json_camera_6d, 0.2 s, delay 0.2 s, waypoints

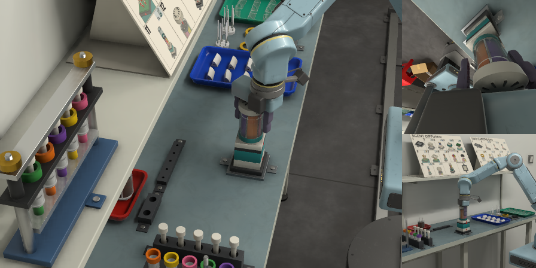R 133 -18 1394, 0 78 62, -75 -41 52, 63. Camera 1001, 0 -78 -63
{"arm": {"position": [0.133, -0.018, 1.394], "rotation": [-0.665, 0.466, -0.584, -0.747, -0.414, 0.520], "gripper": 0.063}}

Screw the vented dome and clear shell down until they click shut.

{"arm": {"position": [0.140, -0.034, 1.413], "rotation": [0.103, 0.619, -0.778, -0.995, 0.065, -0.079], "gripper": 0.063}}
